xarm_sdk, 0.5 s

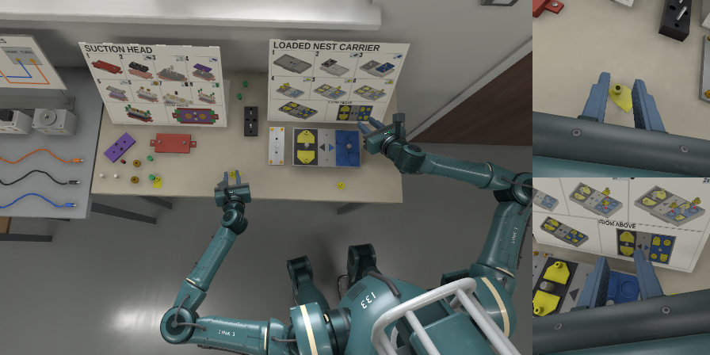R 598 -108 169, 77 15 -61, 19 -98 0, 30. L 547 342 46, 82 -4 -58, -5 -100 0, 27. Base. Camera 291 276 1095, 21 -4 -98, -20 -98 0
right.set_servo_cartesian([598.2, -108.0, 169.1, -179.9, -52.1, 11.0])
right.set_gripper_position(230)
left.set_servo_cartesian([546.8, 341.7, 46.4, -179.9, -54.7, -2.9])
left.set_gripper_position(209)
base.move(0.0, 0.0, 0.0)

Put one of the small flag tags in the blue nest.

right.set_servo_cartesian([572.0, -207.0, 206.4, -180.0, -52.2, 26.7])
left.set_servo_cartesian([546.7, 340.9, 42.5, -180.0, -54.7, -2.8])
base.move(-0.1, 0.1, 0.0)
